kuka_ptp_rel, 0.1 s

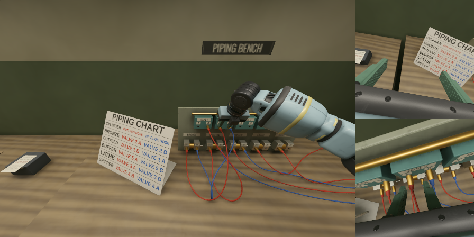R joints 110 37 -77 85 67 -83 50, 652 -227 1095, 49 -2 -87, -4 -100 -1, 34. L joints 81 129 -45 123 120 -41 -5, 360 516 1251, 83 -9 -55, -11 -99 0, 110. Torso joints 461. Base. Camera 170 1 1404, 87 0 -49, 0 -100 0

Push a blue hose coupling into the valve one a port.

R: PTP_REL {A1 -0.05, A2 2.83, A3 -0.43, A4 2.47, A5 -0.60, A6 -0.84, A7 3.05}
L: PTP_REL {A1 -0.01, A2 -0.07, A3 0.02, A4 -0.11, A5 0.02, A6 -0.04, A7 -0.05}
